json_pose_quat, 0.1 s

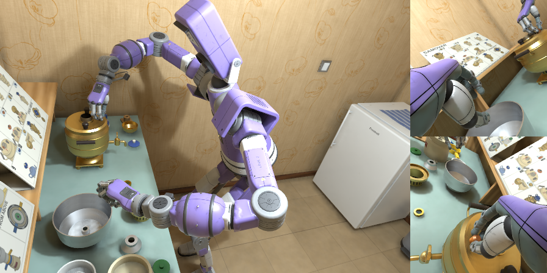R 513 -198 242, 0 0 -100, 53 85 0, 9, tips 15 35 124, 24 60 125, 6 59 125, -10 43 56. L 509 233 201, 46 -45 -77, -54 54 -64, 34, tips 15 -23 124, 24 -71 125, 6 -71 125, -10 -40 66. Base. Camera 527 893 909, -35 -75 -56, -93 32 16
{"right": {"position": [0.513, -0.198, 0.242], "rotation": [0.002, 0.277, 0.961, 0.000], "gripper": 0.009, "thumb": [0.015, 0.035, 0.124], "index": [0.024, 0.060, 0.125], "middle": [0.006, 0.059, 0.125], "ring": [-0.010, 0.043, 0.056]}, "left": {"position": [0.509, 0.233, 0.201], "rotation": [0.132, -0.360, 0.868, -0.315], "gripper": 0.034, "thumb": [0.015, -0.023, 0.124], "index": [0.024, -0.071, 0.125], "middle": [0.006, -0.071, 0.125], "ring": [-0.010, -0.040, 0.066]}, "base": [0.000, 0.000, 0.000]}

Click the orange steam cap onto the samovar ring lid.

{"right": {"position": [0.513, -0.198, 0.240], "gripper": 0.000, "thumb": [0.016, 0.051, 0.119], "index": [0.022, 0.051, 0.122], "middle": [0.006, 0.051, 0.122], "ring": [-0.010, 0.042, 0.056]}, "left": {"middle": [0.007, -0.072, 0.125]}}
